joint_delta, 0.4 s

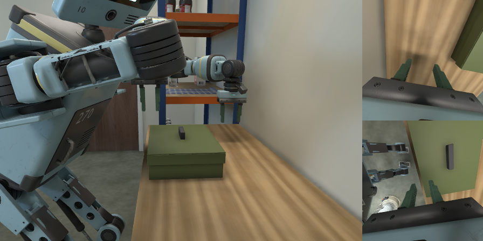R joints 133 13 -77 123 107 -96 10, 310 -6 193, 1 0 -100, 98 21 1, 32. L joints 125 42 -92 86 93 -90 -35, 584 263 100, 0 0 -100, -98 -19 0, 56. Torso joints 353. Base. Camera 499 -786 341, -11 97 -23, 99 12 1

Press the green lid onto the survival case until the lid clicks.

R491503492515492506509530 B500500500
